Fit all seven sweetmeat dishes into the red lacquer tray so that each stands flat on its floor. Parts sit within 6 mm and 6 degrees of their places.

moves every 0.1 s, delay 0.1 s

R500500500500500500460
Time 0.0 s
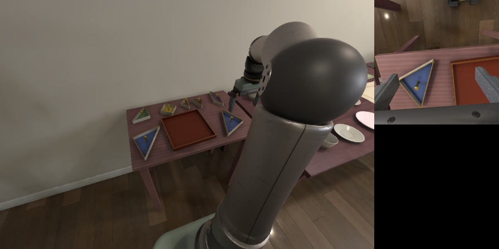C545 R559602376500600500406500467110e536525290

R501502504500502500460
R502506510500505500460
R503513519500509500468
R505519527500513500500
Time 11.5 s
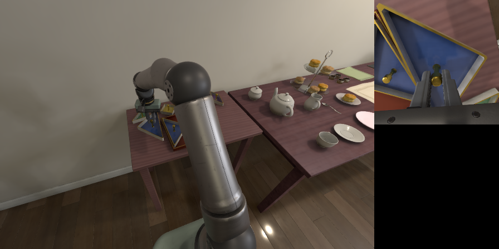C545 R455639392500600500400500493015e501544323

R515499513500483500500
R514499513500483500500
R514499513500482500500
R514500513500482500500
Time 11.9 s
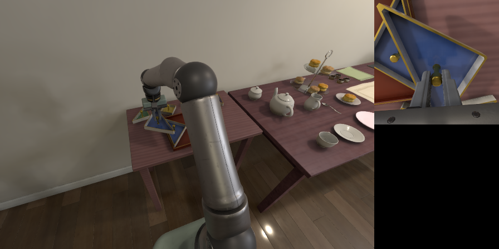C545 R460639397500600500405500470015e505546326

R514500512500482500500
R514499513501482500500
R515498513501482500500
R514499513500482500500
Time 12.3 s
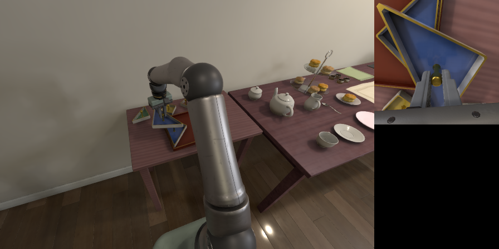C545 R468639404500600500419500441015e509548330

R514500514500482500500
R514499513500483500500
R514499512500483500500
R514499513500482500500
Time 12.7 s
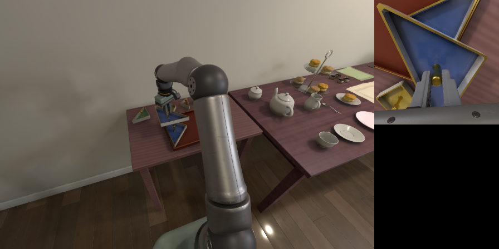C545 R474639410500600500439500421015e513551334

R514499513500482500500
R515500513500482500500
R515499513501482500500
R514499513501482500500
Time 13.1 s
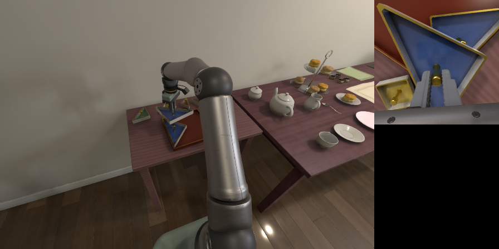C545 R480639416500600500464500407015e517554337

R514499513500482500500
R514500513500482500500
R514500512500483500500
R512501511500484500500
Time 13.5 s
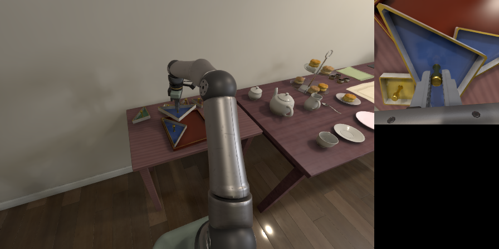C545 R487639422500600500491500400015e521558341

R511503510500487500500
R507504507500491500500
R504504504501495500500
R502503502501498500500
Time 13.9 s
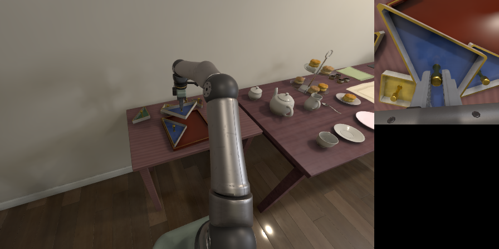C545 R491640426500600500510500401015e524562344

R501500500500499500500
hold
hold
R500508500
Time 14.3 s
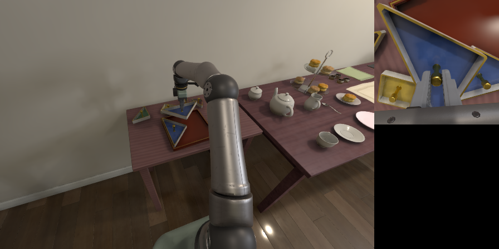C545 R492641426500600500514500401015e524562344

R500518500
R500523500
R500523500
R500521500
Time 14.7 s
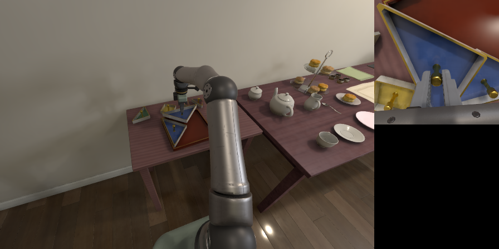C545 R492649427500600500514500401015e524564346

R500517500
R500511499
R500507500
R500503500
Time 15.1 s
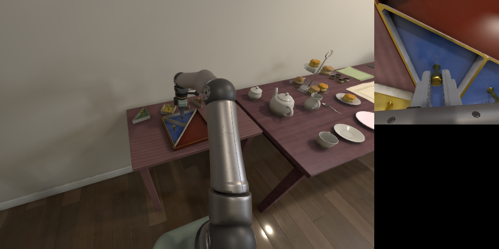C545 R492656426500600500514500401015e524567347

hold
hold
R500500500500500500527
hold
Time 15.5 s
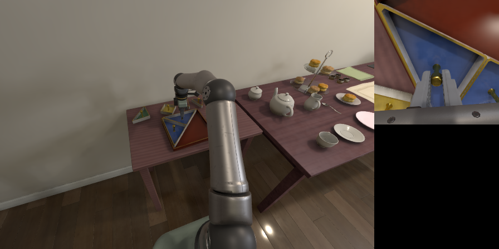C545 R492657426500600500514500401017e524567348

hold
hold
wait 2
R500492500
R497483500
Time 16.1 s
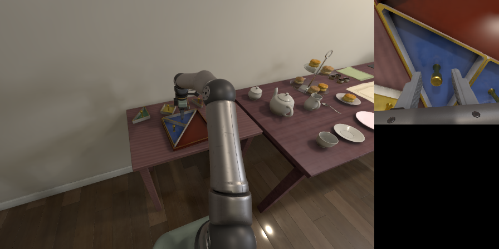C545 R492657427500600500514500401042e524567348

R486476502500504502500e498497498
R473476503499508505500
R464484505499511507500
R457492506500512508500
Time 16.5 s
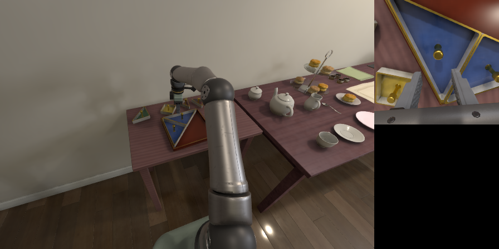C545 R486648427496600500508500400042e523566347

R456498506500512508500
R456499505501512508500
R456500506501513508500
R456500506501513508500
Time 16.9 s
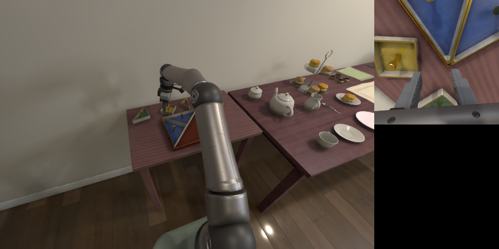C545 R466646430484599502489500401042e515571349

R456501506502513508500
R456500507503513508500
R457500507503512508500
R457502506503512508500
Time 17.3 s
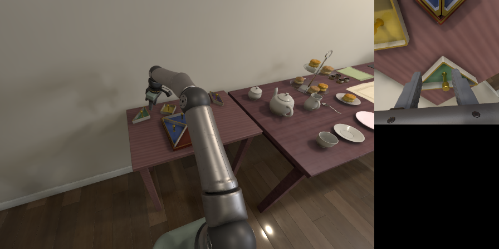C545 R444646433472596510467500406042e506575350

R460505505503511507500
R465510505503510506500
R478511504502507504500
R490511502501503502500
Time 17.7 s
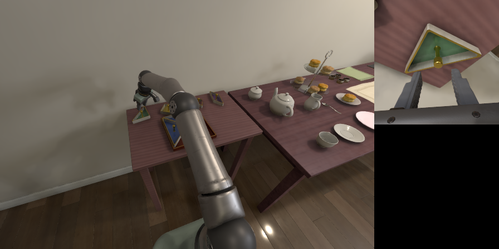C545 R429648435466592518453500412042e497580349

R497506501
hold
hold
hold
R500506500
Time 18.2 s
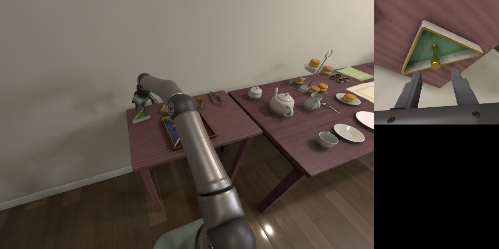C545 R426651435465591520451500413042e496582349

R500513500
R500517500
R500515500501500500500
R500510500
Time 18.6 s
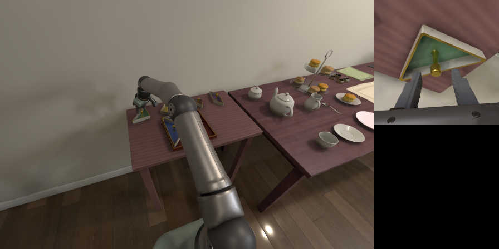C545 R426655435465592519451500413042e496584350

R501506500500500500460
R501503500500500500460
R500501500500500500472
hold
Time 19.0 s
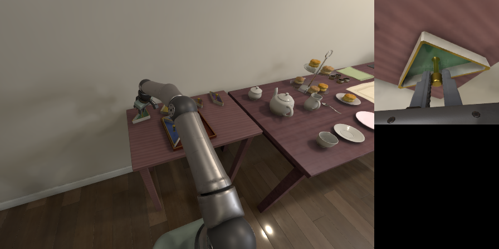C545 R426659435465591520451500413015e496584350

hold
R500501500
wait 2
R500493500
R500483500
R502468499
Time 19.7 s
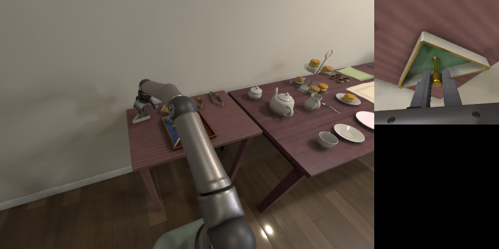C545 R426658435465591520451500413015e496584350

R507458497
R521461492500501500500
R536472486
R546484483500501500500
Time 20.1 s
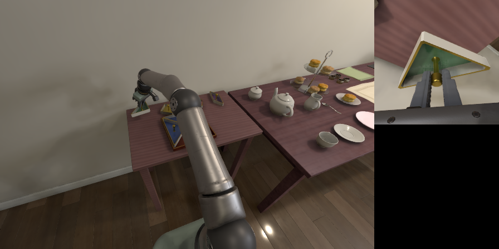C545 R431643433465591520450500413015e500574347

R548494481500502500500
R549499481
R550499481499501500500
R550499481499501500500
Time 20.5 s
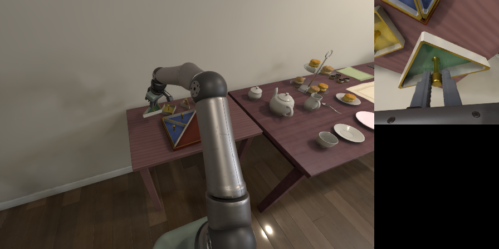C545 R452639426465591522448501414015e517556339

R549500481500502500500e534480482
R549500481
R549500481499501500500
R549500481499501500500
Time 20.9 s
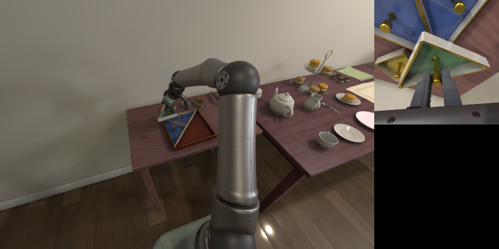C545 R474639417465591523446501416015e532547331

R549500481500502499500
R549499481
R549499481500501500500
R551500481499502500500
